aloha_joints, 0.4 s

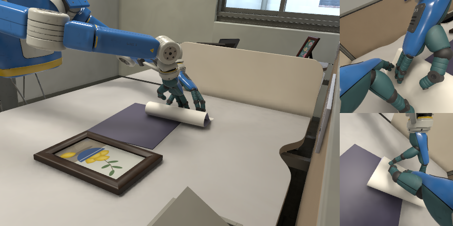R joints 81 28 -77 59 97 -64 -25, 653 -14 780, -11 -29 -95, 34 89 -31, 49, tips 72 84 73, 27 143 97, 4 153 102. L joints 44 34 -34 85 47 -63 37, 675 90 769, -5 -32 -95, -99 15 1, 96, tips 15 13 123, 23 -120 118, 4 -123 122. Torso joints 484. Base. Camera 967 -898 1135, -30 89 -35, 94 35 7
[0.768, 0.595, -0.593, 1.488, 0.826, -1.099, 0.646, 1.00, 0.015, 0.013, 0.123, 0.023, -0.120, 0.118, 0.004, -0.123, 0.122, 1.408, 0.490, -1.352, 1.025, 1.685, -1.119, -0.445, 0.51, 0.072, 0.084, 0.073, 0.027, 0.143, 0.097, 0.004, 0.153, 0.102, 0.484, 0.000, 0.000, 0.000]

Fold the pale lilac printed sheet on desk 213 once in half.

[0.753, 0.586, -0.601, 1.468, 0.823, -1.071, 0.627, 1.00, 0.015, 0.012, 0.124, 0.023, -0.120, 0.118, 0.004, -0.123, 0.121, 1.407, 0.483, -1.352, 1.011, 1.687, -1.121, -0.453, 0.51, 0.072, 0.084, 0.073, 0.027, 0.143, 0.097, 0.004, 0.152, 0.103, 0.484, 0.000, 0.000, 0.000]
